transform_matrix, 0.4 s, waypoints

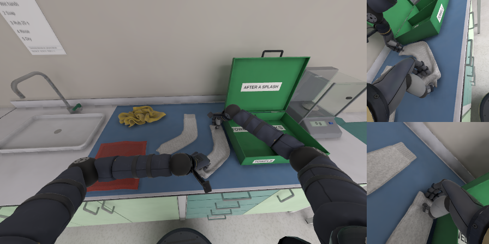R 669 -272 916, -2 0 -100, 100 2 -2, 21, tips 16 35 121, 21 70 124, 4 72 124, -12 71 122, -27 73 109. L 385 -115 916, 2 -3 -100, -61 80 -4, 27, tips 16 -31 121, 21 -72 124, 4 -74 124, -12 -75 122, -28 -77 109. Base. Head -6 43. Camera 132 -8 1477, 73 -7 -68, -10 -100 0
right matrix: -0.015 1.000 -0.025 0.669 1.000 0.015 0.002 -0.272 0.002 -0.024 -1.000 0.916; gripper: 0.021; thumb: 0.016 0.035 0.121; index: 0.021 0.070 0.124; middle: 0.004 0.072 0.124; ring: -0.012 0.071 0.122; little: -0.027 0.073 0.109
left matrix: -0.796 -0.605 0.024 0.385 -0.606 0.795 -0.030 -0.115 -0.001 -0.039 -0.999 0.916; gripper: 0.027; thumb: 0.016 -0.031 0.121; index: 0.021 -0.072 0.124; middle: 0.004 -0.074 0.124; ring: -0.012 -0.075 0.122; little: -0.028 -0.077 0.109
base: 0.000 0.000 0.000
head: -0.099 0.750

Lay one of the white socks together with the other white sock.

right matrix: -0.016 0.999 -0.036 0.664 1.000 0.016 -0.002 -0.273 -0.002 -0.036 -0.999 0.914; gripper: 0.000; thumb: 0.017 0.046 0.118; index: 0.021 0.058 0.123; middle: 0.004 0.064 0.124; ring: -0.012 0.064 0.122; little: -0.028 0.066 0.109
left matrix: -0.795 -0.606 0.025 0.388 -0.606 0.795 -0.032 -0.117 0.000 -0.040 -0.999 0.914; gripper: 0.005; thumb: 0.017 -0.044 0.119; index: 0.021 -0.060 0.123; middle: 0.004 -0.065 0.124; ring: -0.012 -0.065 0.122; little: -0.028 -0.067 0.109
